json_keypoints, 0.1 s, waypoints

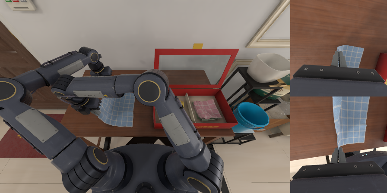R 309 254 130, 3 -14 -99, 0 -99 14, 2. L 540 244 119, 13 -13 -98, 0 -99 13, 2. Base. Head 0 54. Camera 46 2 649, 58 0 -81, 0 -100 0
{"right": {"points": [304.9, 271.0, 248.3, 308.8, 265.2, 128.0, 308.8, 243.6, 131.0]}, "left": {"points": [524.3, 259.9, 236.9, 540.2, 233.6, 120.4, 540.2, 255.3, 117.6]}, "base": [0.0, 0.0, 0.000], "head": [0.001, 0.948]}

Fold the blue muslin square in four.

{"right": {"points": [304.7, 271.3, 247.4, 308.6, 264.7, 127.2, 308.6, 244.9, 130.0]}, "left": {"points": [524.5, 260.7, 235.0, 540.5, 235.3, 118.4, 540.4, 255.1, 115.8]}, "base": [0.0, 0.4, 0.000], "head": [0.016, 0.947]}
